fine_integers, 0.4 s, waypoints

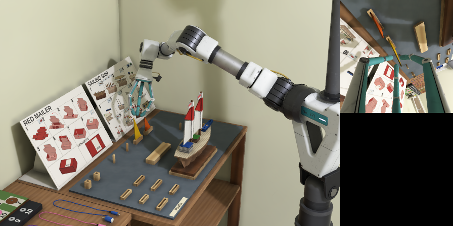R 330 -774 147, 34 23 -91, 40 85 36, 24, tips 0 -19 200, 16 9 200, -16 9 199. Base. Camera 1389 1097 1118, -50 -76 -41, -84 55 1
33005,-77366,14715,6709,27438,4420,2420,0,-1854,19988,1610,934,19958,-1595,907,19916,0,0,0

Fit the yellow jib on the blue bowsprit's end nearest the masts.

33309,-77379,5730,6825,27859,3697,2365,0,-1701,19989,1459,828,19961,-1528,857,19908,-3,-18,-2
